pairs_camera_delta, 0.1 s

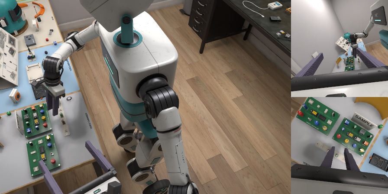R -445 63 1158, -23 76 60, -73 -55 42, 36. L -221 165 684, -65 -56 52, 73 -26 63, 128. Base. Camera 1814, 2 -62 -78

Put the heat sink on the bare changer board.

R: position x=-5 y=-30 z=+26 rotation rx=+0.3 ry=+5.8 rz=+6.6 | L: position x=+0 y=+0 z=+0 rotation rx=+0.0 ry=-0.1 rz=-0.1 | base forward=+0 left=+0 turn_left=+0.0
